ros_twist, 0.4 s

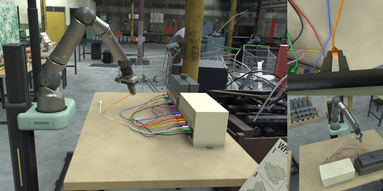R 495 227 100, 27 29 -92, -72 69 0, 14. Base. Camera 408 -1395 533, 9 96 -27, 100 -9 3

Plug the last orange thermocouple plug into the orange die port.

twist: {linear: {x: 0.195, y: -0.148, z: 0.003}, angular: {x: -0.01, y: 0.01, z: -0.92}}
gripper: {position: 0.000}
cmd_vel: {linear: {x: 0.000, y: 0.000}, angular: {z: 0.000}}
